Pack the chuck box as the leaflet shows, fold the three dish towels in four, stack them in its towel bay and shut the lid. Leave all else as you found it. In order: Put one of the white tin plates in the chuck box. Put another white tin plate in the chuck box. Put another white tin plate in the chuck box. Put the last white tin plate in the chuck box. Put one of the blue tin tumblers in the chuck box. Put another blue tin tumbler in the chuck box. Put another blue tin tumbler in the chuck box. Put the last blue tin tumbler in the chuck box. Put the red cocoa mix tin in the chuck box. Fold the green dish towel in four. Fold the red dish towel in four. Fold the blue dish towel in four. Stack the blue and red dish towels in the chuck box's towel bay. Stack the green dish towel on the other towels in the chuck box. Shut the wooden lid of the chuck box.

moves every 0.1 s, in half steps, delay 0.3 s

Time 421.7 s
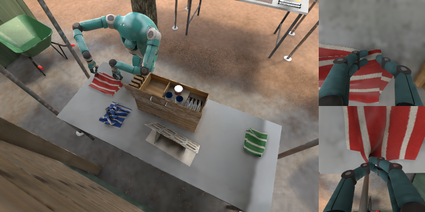C560 R325829539500600500461500408000t500499644i512501644m488502646e298746604 L383840524500600500592500461018t500518646i512483647m488483646e456797512

L500504500
hold
Lm500499501
Lt500496500i500504500m500503501
Lt500495500i500505500m500504501
Li500505500m500504500
Lt500495500i500505500m500505500
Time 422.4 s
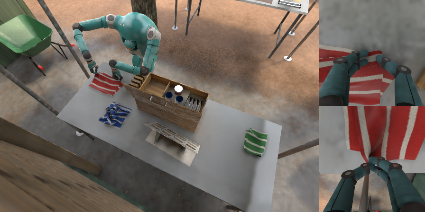C560 R325829539500600500461500408000t500499644i512501644m488502646e298746604 L383841525500600500592500461017t500518645i512483647m488484646e455798512

Lt500495500i500505500m500505500
Lt500495500i500505500
Lt500495500i500505500m500504500
Lt500495500i500505500m500505500
Lt500495500i500505500
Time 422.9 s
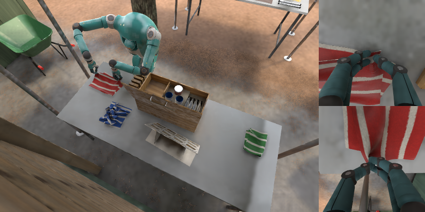C560 R325829539500600500461500408000t500499644i512501644m488502646e298746604 L382841525500600500592500461003t500510645i512490647m488490646e455798512

Lt500494500i500506500m500501500
Lt500496498i500504498m500504499
Lt500489495i500509496m500509497
Lt500483491i500514493m500515494
Lt500481490i500515493m500516493
